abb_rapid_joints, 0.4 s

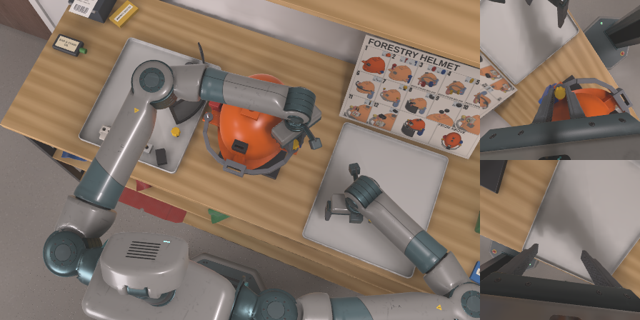R joints 71 72 -79 133 -99 89 46, 425 -361 98, 0 0 -100, 25 -97 0, 111. L joints 101 -4 -95 83 102 -86 142, 547 -156 223, -1 0 -100, -83 55 1, 28. Torso joints 704. Base. Camera 28 -255 1657, 28 15 -95, 32 -95 -6
T_ROB_R: MoveAbsJ [71.4,71.6,-79.5,132.8,-99.3,88.7,46.4], vmax, fine, tool0;
T_ROB_R: g_MoveTo 111.0;
T_ROB_L: MoveAbsJ [101.4,-3.6,-94.8,83.1,102.1,-85.9,142.2], vmax, fine, tool0;
T_ROB_L: g_MoveTo 28.0;
Set_torso [704.1];
Set_base [0.0,0.0,0.0];

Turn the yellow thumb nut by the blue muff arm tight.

T_ROB_L: MoveAbsJ [101.0,-3.6,-94.3,83.1,101.6,-86.4,134.7], vmax, fine, tool0;
T_ROB_L: g_MoveTo 20.6;
Set_base [0.0,-0.2,0.0];
